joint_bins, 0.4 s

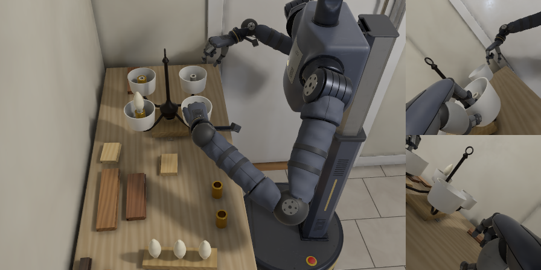R joints -29 24 35 131 79 -55 -40, 393 -324 962, 47 24 -85, 76 38 53, 32, tips 15 14 124, 15 79 126, 6 44 74, -10 40 66, -21 39 60. L joints 22 49 -31 119 100 -51 -46, 426 82 995, 10 -52 -85, -17 83 -53, 0, tips 15 -38 124, 23 -52 126, 7 -52 125, -10 -43 56, -22 -42 50. Torso joints 737. Base. Camera 389 1093 1894, 2 -72 -69, -100 -3 0

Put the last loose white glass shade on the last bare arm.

128 128 128 127 128 128 128 85 128 128 128 128 128 128 128 128 128 128 128 128 128 128 128 127 127 128 127 128 128 126 0 128 128 128 128 128 128 128 128 128 128 128 128 128 128 128 128 128 128 128
